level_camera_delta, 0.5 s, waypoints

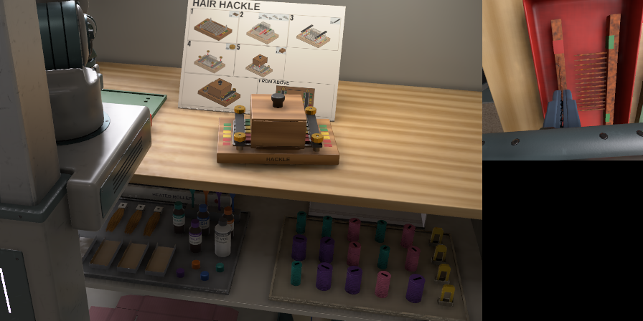R -357 659 1351, 0 100 -1, 15 1 99, 2. Base. Camera 716, 1 49 87, 100 -2 0

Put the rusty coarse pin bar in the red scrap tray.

R500503499500500500498 B500500500
